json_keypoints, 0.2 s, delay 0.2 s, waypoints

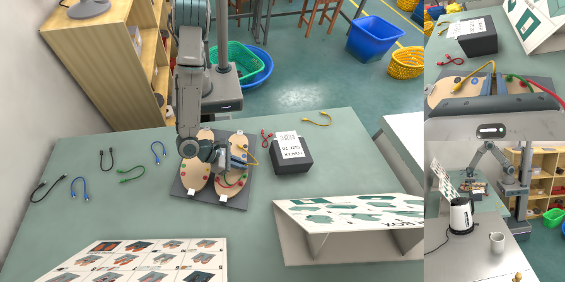R 541 154 850, 10 80 -59, 99 -13 0, 9. Camera 884 64 1516, -57 -2 -82, 8 99 -8
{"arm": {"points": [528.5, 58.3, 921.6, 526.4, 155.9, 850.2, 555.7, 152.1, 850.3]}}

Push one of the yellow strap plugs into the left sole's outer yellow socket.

{"arm": {"points": [528.3, 58.1, 907.5, 530.9, 155.3, 836.4, 551.0, 152.6, 836.4]}}
